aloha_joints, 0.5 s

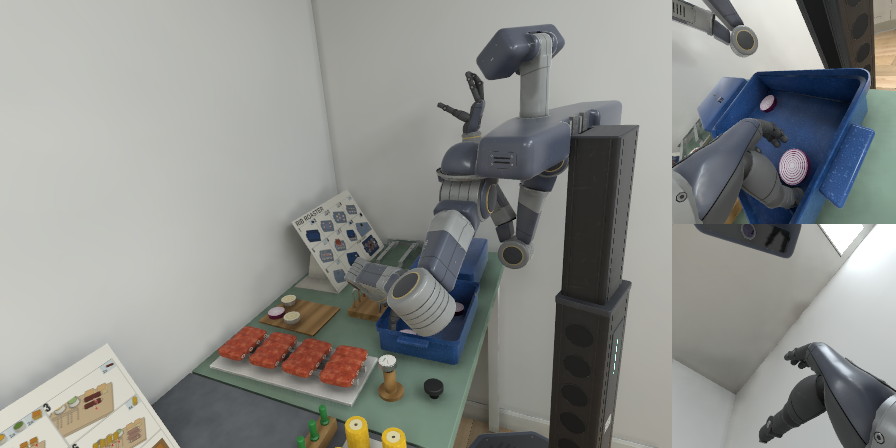R joints -35 18 25 132 -8 26 12, 334 -154 630, 66 14 74, -69 -27 67, 96, tips 15 -12 123, 21 106 124, 4 106 125, -13 107 122, -28 104 102. L joints 100 67 -118 110 97 -71 -92, 249 261 39, 0 0 -100, 17 98 0, 71, tips 15 -3 124, 24 -89 125, 6 -90 125, -10 -40 66, -21 -40 59. Torso joints 686. Base. Camera -374 971 694, 73 -60 -33, -66 -74 -13
[1.752, 1.177, -2.053, 1.914, 1.694, -1.248, -1.614, 0.74, 0.015, -0.003, 0.124, 0.024, -0.089, 0.125, 0.006, -0.090, 0.125, -0.010, -0.040, 0.066, -0.021, -0.040, 0.059, -0.604, 0.321, 0.428, 2.311, -0.134, 0.445, 0.213, 1.00, 0.015, -0.012, 0.123, 0.021, 0.106, 0.124, 0.004, 0.106, 0.125, -0.013, 0.107, 0.122, -0.028, 0.104, 0.102, 0.686, 0.000, 0.000, 0.000]

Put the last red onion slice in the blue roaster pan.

[1.743, 1.280, -1.892, 2.008, 1.822, -1.327, -1.508, 0.75, 0.015, -0.003, 0.124, 0.024, -0.089, 0.125, 0.006, -0.090, 0.125, -0.010, -0.040, 0.066, -0.021, -0.039, 0.060, -0.603, 0.322, 0.427, 2.311, -0.135, 0.444, 0.213, 1.00, 0.015, -0.012, 0.123, 0.021, 0.106, 0.124, 0.004, 0.106, 0.125, -0.013, 0.107, 0.122, -0.028, 0.104, 0.102, 0.685, 0.000, 0.000, 0.000]
